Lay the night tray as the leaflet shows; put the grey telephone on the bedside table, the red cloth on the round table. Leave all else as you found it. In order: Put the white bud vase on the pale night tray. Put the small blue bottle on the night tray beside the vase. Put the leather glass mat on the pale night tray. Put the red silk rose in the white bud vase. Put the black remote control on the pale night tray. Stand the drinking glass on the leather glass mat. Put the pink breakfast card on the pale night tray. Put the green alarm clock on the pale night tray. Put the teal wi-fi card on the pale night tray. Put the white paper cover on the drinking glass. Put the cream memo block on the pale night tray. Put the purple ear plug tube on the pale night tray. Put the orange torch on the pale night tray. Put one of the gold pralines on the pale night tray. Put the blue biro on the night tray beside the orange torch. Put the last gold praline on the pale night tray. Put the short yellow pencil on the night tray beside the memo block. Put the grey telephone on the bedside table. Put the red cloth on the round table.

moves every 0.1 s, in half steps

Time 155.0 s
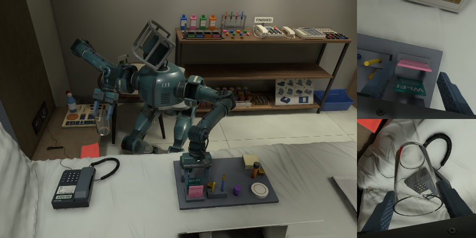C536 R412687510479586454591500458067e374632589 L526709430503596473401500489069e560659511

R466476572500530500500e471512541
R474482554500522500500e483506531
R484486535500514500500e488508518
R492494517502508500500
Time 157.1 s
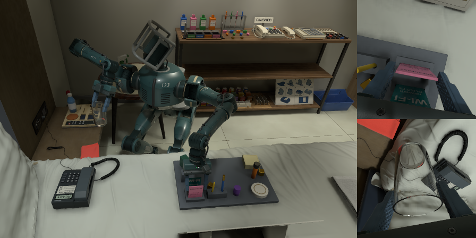C536 R407683520472587458583500445067e369635596 L526718429503596471401499489063e562663510

hold
L500500500500500500497
hold
L500500500500500500497
hold
hold
L500500500500500500496
L500500500500500500508
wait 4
L500496500
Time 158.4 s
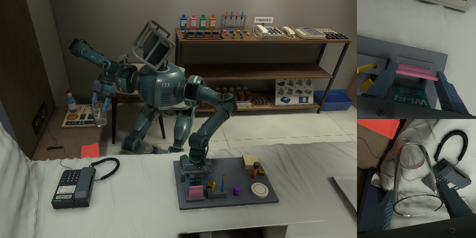C536 R407683520472587458583500445067e369635596 L526718429503596471401499489060e562663510

L500490500
L500474502
L500460502
L500442502
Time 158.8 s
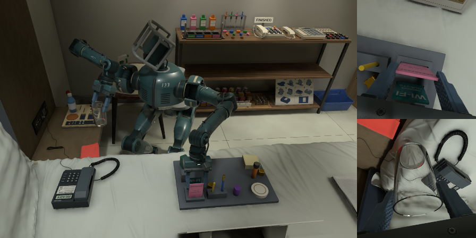C536 R407683520472587458583500445067e369635596 L526713430503596471401499489060e562661511

L500428500
L500414502e480464508
L496408507500502498500
L488418526500506498500
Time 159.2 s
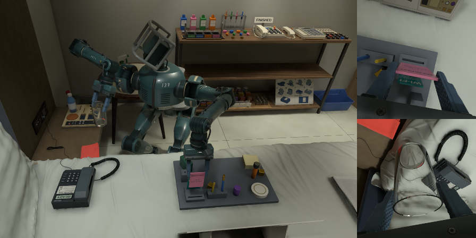C536 R407683520472587459583500445067e369635596 L526695431503596471401500490060e558654512

L480440545500510498500
L471464567502512500500
L463480584502514500500e542478532
L459492595502514500500e542482532
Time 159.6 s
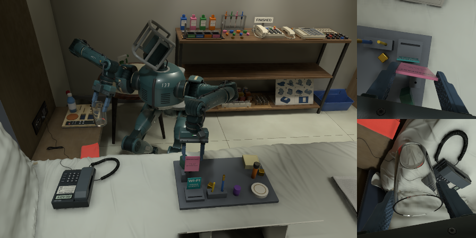C536 R407683520472587459583500445067e369635596 L520686444501596472400500498060e564649518

L455496601502514500500e536486531
L457498601502514500500e531490527
L457496601502516500500e524490522
L455498601504516501500e517488518
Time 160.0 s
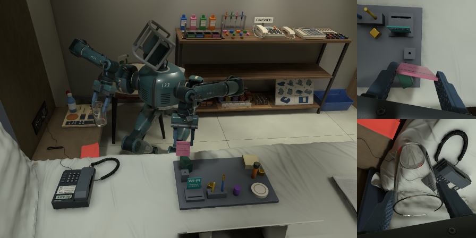C536 R407683520472587459583500445067e369635596 L511685462498596472400500507060e571646524

L453498602504514501500e509486516
L455498601502514500500e505486515
L458498599502514498500e499484514
L459498593504514501500e494482511
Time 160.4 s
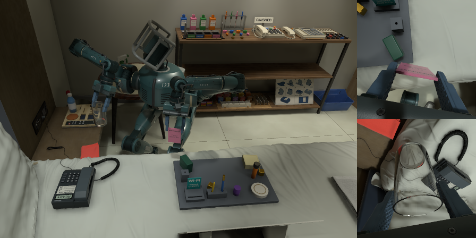C536 R407683520472587459583500445067e369635596 L500685486495596473402501520060e572643527

L464496582502512500500
L472498561502508500500
L481500541502506500500
L489500520
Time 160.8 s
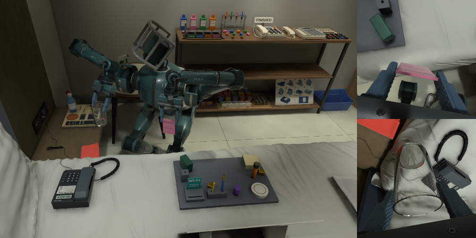C536 R407683520472587458583500445067e369635596 L494684499494597475403500526060e571640529

hold
hold
hold
B500500496
B498500483
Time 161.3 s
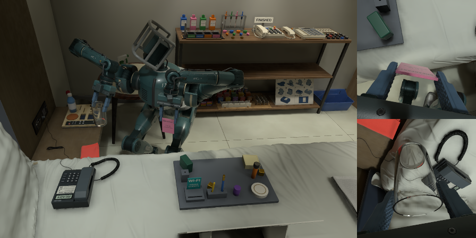C536 R407683520472587459583500444067e369635596 L493684501493597475404500527060e570640528

B496501465
B494502449
B493502439
B492502434
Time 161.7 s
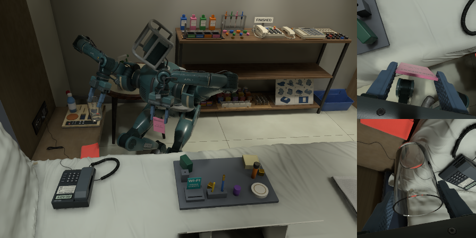C536 R397683533467587463575500434067e370635613 L480684502490597476408500540060e560640519

B493502435
B494502442
B495501455
B497500471
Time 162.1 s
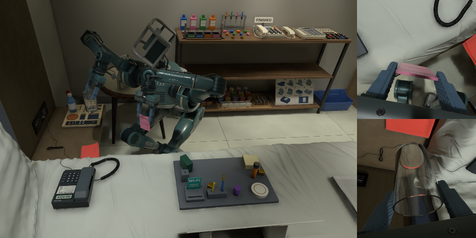C536 R388683550461587468563500423067e374635635 L465684506486597478416500554060e545640510

B498500487
B499500488
B497500475
B495500456
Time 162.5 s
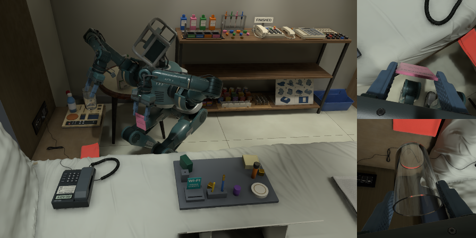C536 R385683558459587471558501418067e376635642 L458684508484597479420500560060e540640507

B493499442
B492499435
B492499434
B493500439
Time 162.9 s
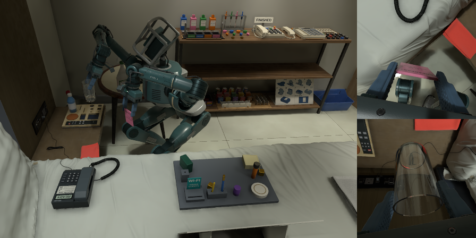C536 R379683577455587478544500410067e385635664 L444684516482597482430500571060e522640502

B494500448
B496500463
B498500482
B499500490
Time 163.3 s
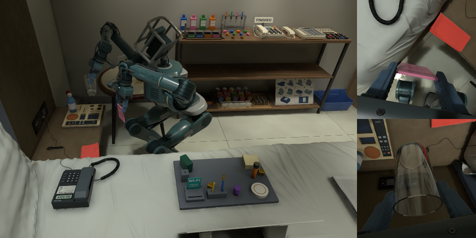C536 R376683594452587484531500405067e393635677 L432684525479597485441500581060e510640500

B498499481
B496498463
B495497447
B494497437
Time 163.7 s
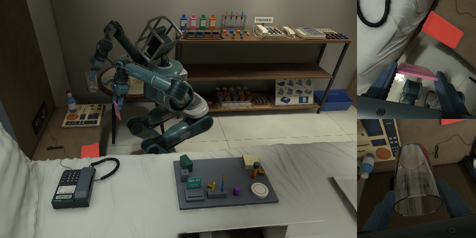C536 R376683603451587488524500403067e400635687 L426684530478597486447500585060e500640499

B493497433
B493497436
B494497443
B495498455
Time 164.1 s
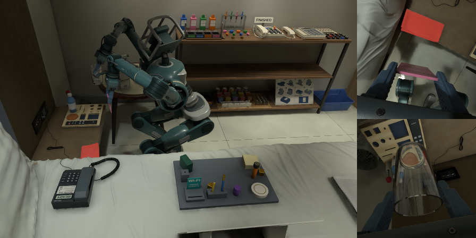C536 R377683628450587498505500400067e416635705 L413684547476597491464500593060e479640502

B497499473
hold
hold
hold
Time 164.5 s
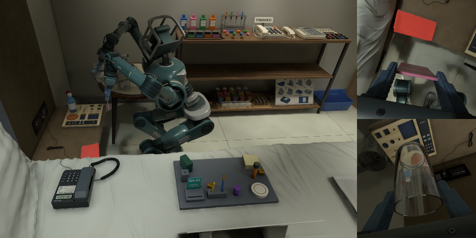C536 R379683636450587501499500400067e421635709 L409684553475597492470500596060e474640503

hold
hold
R492510500500502500500
R480522500500506500500
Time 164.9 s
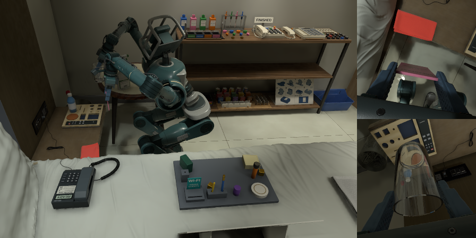C536 R377685636450587502497500400067e421635709 L409684553475597492470500595060e474640503

R463540500500512500500
R451554501500516500500
R440568501500518500500
R436574500500520502500e463516465
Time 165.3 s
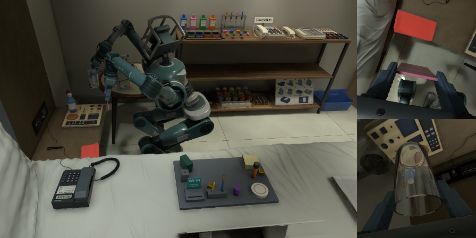C536 R366697636451587508485500401067e414638704 L409684553475597492470500595060e474640503

R434576502500522502500e462518461
R432576501500522500500e457528462
R432576501500522500500e448548468
R433576500498522500500
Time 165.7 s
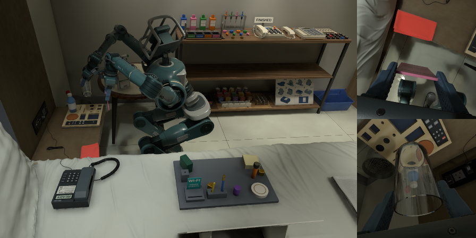C536 R352714636453587516469501405067e405644696 L409684553475597492470500595060e474640503

R433576500498520500500
R433576500500520502500e456562466
R432576501500522502500e457570464
R432576501500522500500e464562457
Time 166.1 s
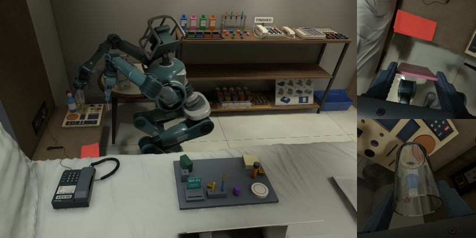C536 R337731637456587523454500411067e395657688 L409684553475597492470500595060e474640503

R433574500500522500500e470554448
R434574500500520502500e473556445
R438570501500518502500e478562450
R445560500498518502500e482570459
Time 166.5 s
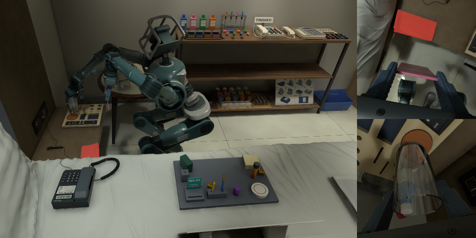C536 R324747637459587529442500419067e390670677 L409684553475597492470500595060e474640503

R459544499498514500500
R473528500500508500500
R486512497
hold
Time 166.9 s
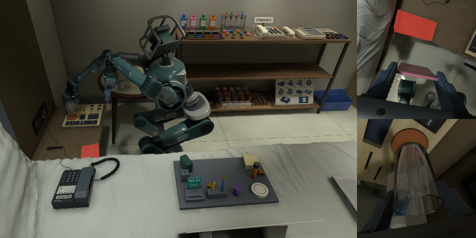C536 R319753637461587531438500422067e388679672 L409684553475597492470500595060e474640503

hold
hold
R502506502
R502514502
R502516500
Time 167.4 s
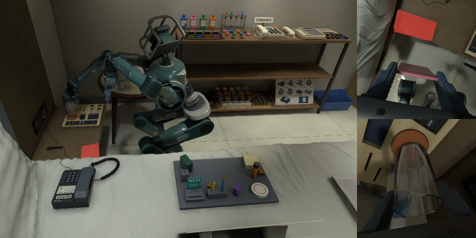C536 R319754637461587531438500422067e388680672 L409684553475597492470500595060e474640503

R502512500
R502510500
R500506500
R500504500
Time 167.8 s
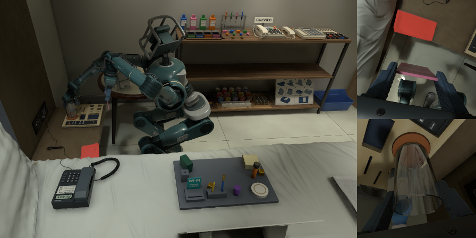C536 R320757637461587531438500422067e388681672 L409684553475597492470500595060e474640503

R500502498
R500502500
hold
hold
hold
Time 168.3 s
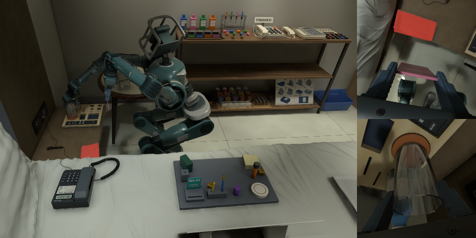C536 R319757637461587531438500422067e388681671 L409684553475597492470500595060e474640503

R500500500500502500510
R500500500500502500505
R502500498500500500500
hold
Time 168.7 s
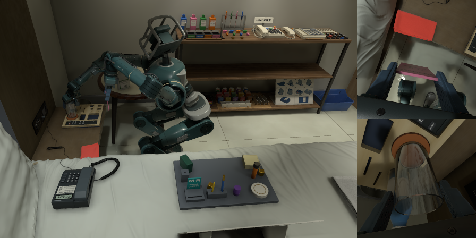C536 R319757637461587531437500422072e388682671 L409684553475597492470500595060e474640503

R500498500
R500494500
R500482500
R500468500
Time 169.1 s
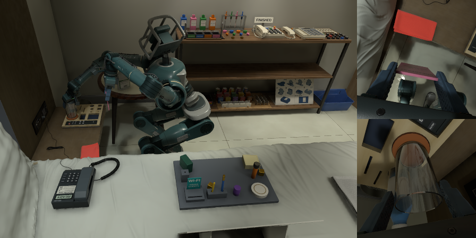C536 R320756637461587531437500422072e388681672 L409684553475597492470500595060e474640503

R504456501500494500500
R510452500500486498500
R517450498499476496500e508460537
R526454495497464493500e512458550
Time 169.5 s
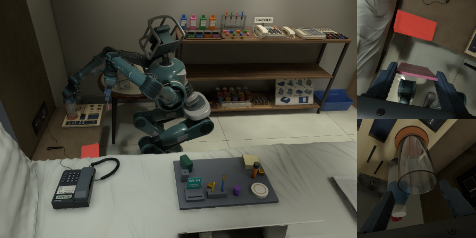C536 R321746636459587527445500416072e389674677 L409684553475597492470500595060e474640503

R533460497497454493500e515464563
R538464496498448491500e516474565
R540466494498446491500e519480564
R542466495498446491500e522480560
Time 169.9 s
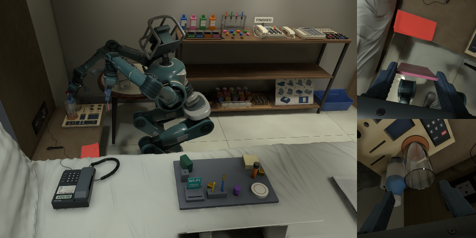C536 R328738636457590512474501403072e392667691 L409684553475597493470500595060e474640503

R542466495500446492500
R542466495502446492500
R544466497502446490500
R544466497502444490500
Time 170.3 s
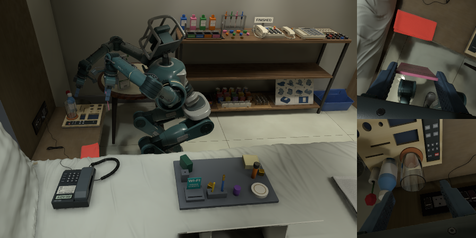C536 R337731635461592495515501401072e397665702 L409684553475597493470500595060e474640503

R544466497504444491500
R546466498504446491500e518490529
R546466498506446493500
R546466498506444493500
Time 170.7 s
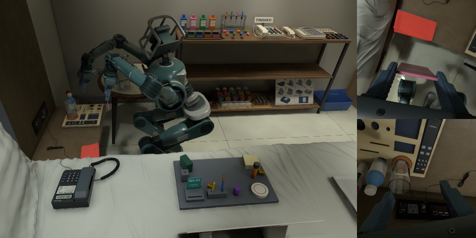C536 R347723634472594483553500415072e401664709 L409684553475597492470500595060e474640503

R545468500508444493500
R545466502508446493500
R545466500508446493500
R545466500508444493500
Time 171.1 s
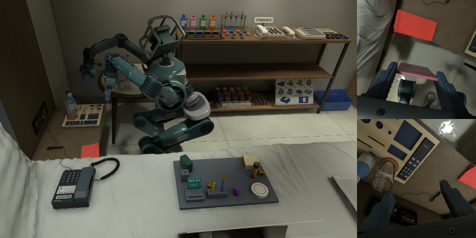C536 R357716634484596479582501443072e402664712 L409684553475597492470500595060e474640503

R545466502509444496500e506486501
R545464502509446498500e506482499
R545464502509446498500
R544466504511444498500
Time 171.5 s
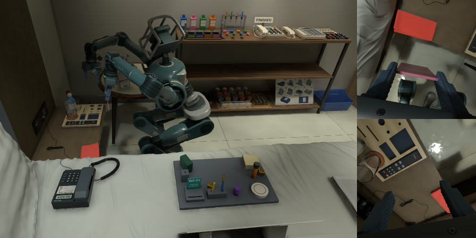C536 R367707635497598481599501486072e404661712 L409684553475597492470500595060e474640503

R544466504510444500500
R544466504510446500500
R542466503508446502500e504482493
R540464503508446502500
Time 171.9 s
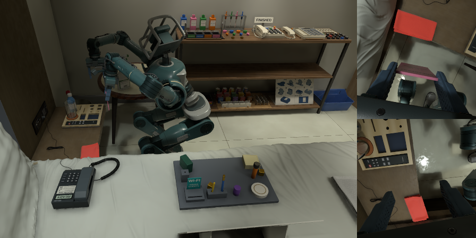C536 R377700636503599487596501527072e404658711 L409684553475597492470500595060e474640503

R542464503510446502500
R542466503509446504500
R542466503507444506500
R540466505507446506500e507482495
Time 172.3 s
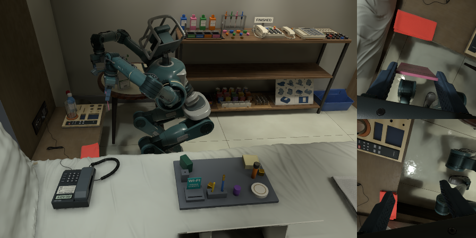C536 R385693636503600494581501559072e405655709 L409684553475597492470500595060e474640503

R538466502507448506500
R534468501505452503500
R528474502505460503500
R520482502503472503500
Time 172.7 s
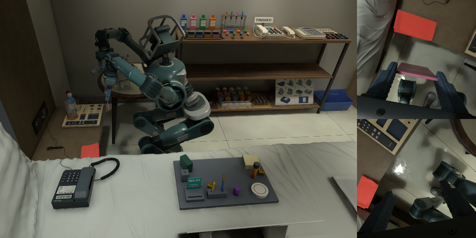C536 R393686637501600499551500586072e406652708 L409684553475597492470500595060e474640503

R512490501502484502500
hold
hold
hold
hold
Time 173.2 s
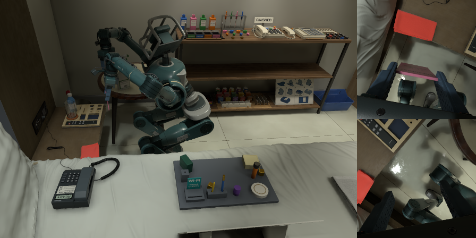C536 R394684637500600500545500589072e406652708 L409684553475597492470500595060e474640503

hold
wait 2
B500500496
B500501485
R500502500 B500502469
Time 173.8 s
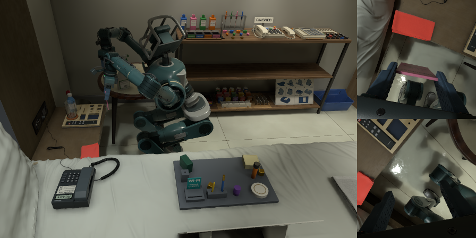C536 R395684640500600500548500588072e407652709 L407684555475597493473500596060e472640504

B501503454
B501504442
B501504433
B500504429
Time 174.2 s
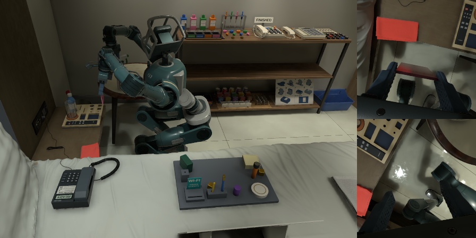C536 R400685655500600500562500578072e423652720 L397684570474597498491500600060e454640507

B500504430
B501504435
B501504444
B501503457
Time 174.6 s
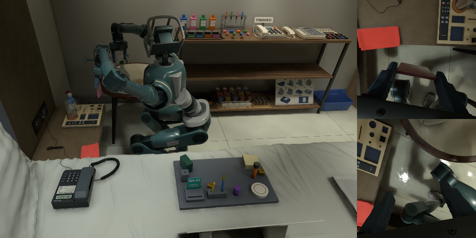C536 R407685669500600500575500567072e444652730 L390684585474597502507500600060e433640515

B500501472
B500500487
B500500490
B500499479
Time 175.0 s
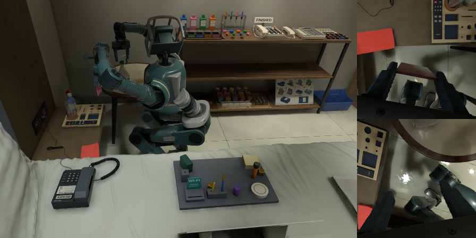C536 R410685673500600500578500562072e450652733 L388684590474597504513500599060e427640518

B500497462
B500496447
B500496437
B500496431
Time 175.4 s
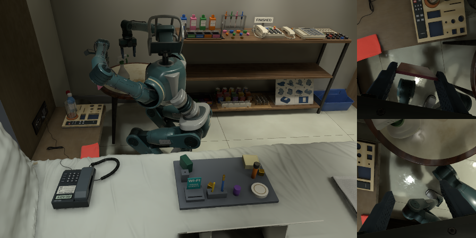C536 R421685688500600500588500548072e468652739 L385684610475597508530500595060e413640530

B500496430
B500496432
B500496439
B500497450
